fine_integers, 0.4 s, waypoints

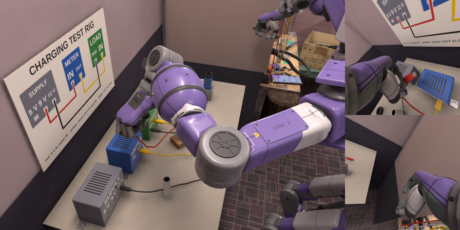R 451 -336 192, 0 0 -100, 99 -17 0, 9, tips 18 30 106, 18 64 108, 6 43 74, -10 40 66. L 505 423 177, 0 0 -100, -24 -97 0, 0, tips 18 -36 106, 20 -51 107, 7 -44 67, -10 -41 60. Base. Camera 69 830 732, 46 -62 -64, -80 -60 0
45076,-33574,19249,-24022,-20242,-24,862,1779,3004,10621,1756,6420,10786,612,4312,7424,-1028,4030,6611,50463,42319,17686,31146,-3764,55,0,1771,-3628,10604,1961,-5137,10748,666,-4360,6729,-992,-4133,5989,0,0,0

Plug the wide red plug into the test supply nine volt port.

45101,-33585,19239,-24031,-20245,-11,857,1778,3024,10615,1738,6417,10777,608,4358,7390,-1032,3987,6543,44574,49813,15558,31375,755,-25,23,1772,-3928,10504,1963,-4835,10645,666,-4456,6632,-992,-4132,5891,0,1,0
